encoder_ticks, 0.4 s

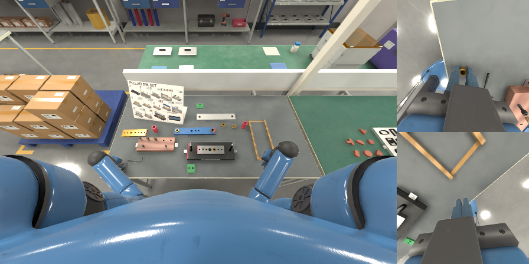R joints 35 -9 121 0 -111 0, 317 -382 98, 1 0 -100, -57 -82 0, 5. L joints 50 -2 99 0 -97 25, 302 478 19, 0 0 -100, 97 -26 0, 19. Torso joints 759. Base. Head 0 60. Camera 97 0 848, 50 0 -87, 0 -100 0
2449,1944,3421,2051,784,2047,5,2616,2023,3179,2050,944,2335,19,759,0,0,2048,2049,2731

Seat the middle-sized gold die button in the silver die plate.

2450,1944,3421,2052,784,2046,7,2616,2023,3203,2050,920,2335,0,759,0,0,2048,2049,2731
